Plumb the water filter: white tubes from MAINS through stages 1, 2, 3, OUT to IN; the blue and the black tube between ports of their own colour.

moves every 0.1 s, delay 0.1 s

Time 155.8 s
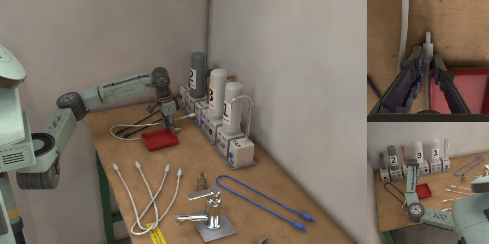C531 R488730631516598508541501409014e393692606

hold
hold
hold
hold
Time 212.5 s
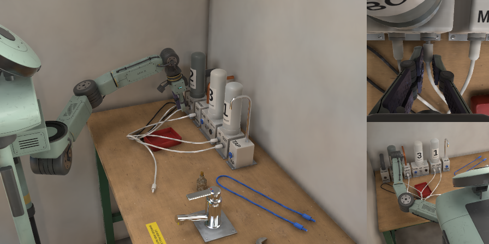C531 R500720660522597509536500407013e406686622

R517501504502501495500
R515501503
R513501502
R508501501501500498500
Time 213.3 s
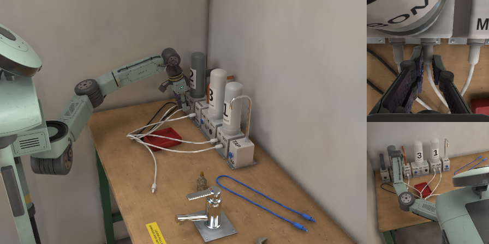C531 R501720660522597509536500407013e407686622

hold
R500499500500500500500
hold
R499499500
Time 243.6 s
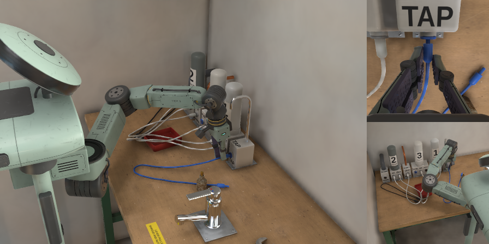C531 R536720567516598507537500407013e443678592

R514501506501500496500
R517501507501499495500
hold
R513501505
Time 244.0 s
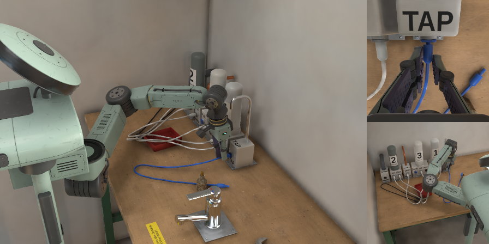C531 R537720568516598507537500407014e444679592

R506500502501500497500
R501500500501500499500
R498500499500501500500
R495500498500501501500
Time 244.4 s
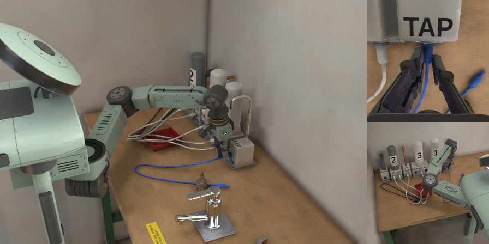C531 R538720568517598507537500407013e444679592

hold
hold
R499499500500500500500
hold
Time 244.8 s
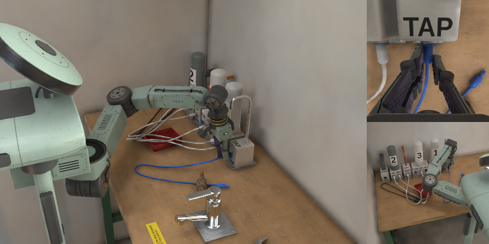C531 R538720568517598507536500407013e444679592

hold
hold
R500500500
hold
hold
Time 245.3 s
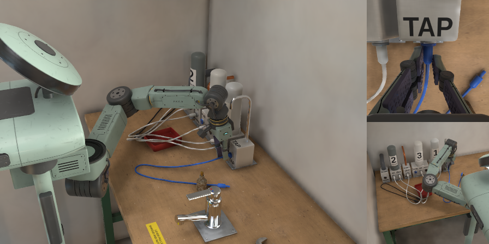C531 R538720568517598507536500407013e444679592

hold
R500500500500500500517
hold
hold
hold
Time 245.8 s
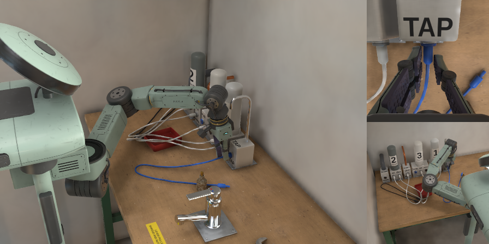C531 R538720568517598507536500407026e444679592

hold
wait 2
R496495498500500501500
R490488495499500501500
R487481488500504500500
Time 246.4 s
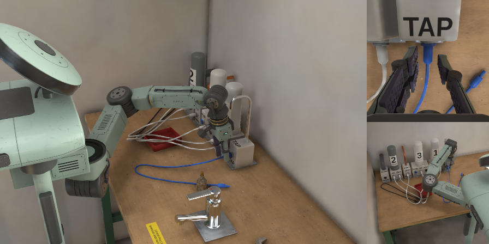C531 R537719568517598507536500407030e444679592

R487478482501509498500
R491482476503513497500
R493489473504515495500e495494499
R496496471503516496500
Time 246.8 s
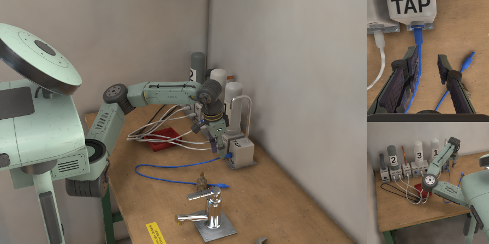C531 R532711561520598507526501404030e441676592

R497500470502516499500
R497504471499516503500
R498508473497516505500
R498512476497516506500
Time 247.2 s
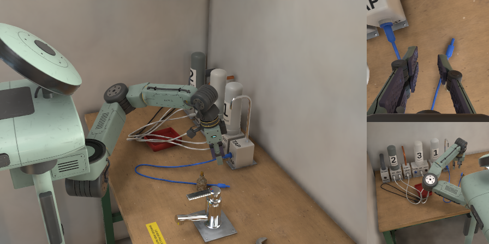C531 R531711549523597505504504400030e443676592

R499516480498514504500
R499517485498511503500e508509500
R499515492499506501500
R499510497
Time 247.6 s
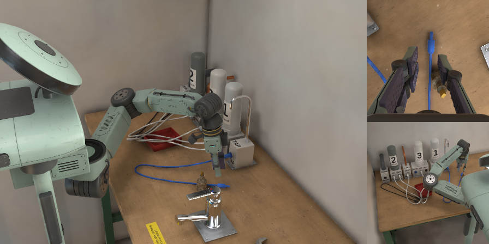C531 R530717540517599497483500402030e448681592

hold
hold
hold
R500506500
